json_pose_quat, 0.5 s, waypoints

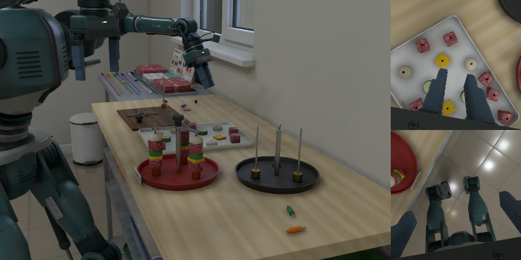R 346 -69 333, 0 0 -100, 0 -100 0, 110. L 362 499 202, 43 -4 -90, -4 -100 3, 24. Base. Camera 967 -852 499, -42 86 -30, 90 44 0
{"right": {"position": [0.346, -0.069, 0.333], "rotation": [0.000, -1.000, 0.000, 0.001], "gripper": 0.110}, "left": {"position": [0.362, 0.499, 0.202], "rotation": [0.018, 0.974, -0.015, 0.223], "gripper": 0.024}, "base": [0.000, 0.000, 0.000]}

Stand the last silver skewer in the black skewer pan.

{"right": {"rotation": [0.000, -1.000, 0.000, 0.000]}, "left": {"position": [0.223, 0.619, 0.206], "rotation": [-0.013, 0.953, 0.267, 0.140]}}
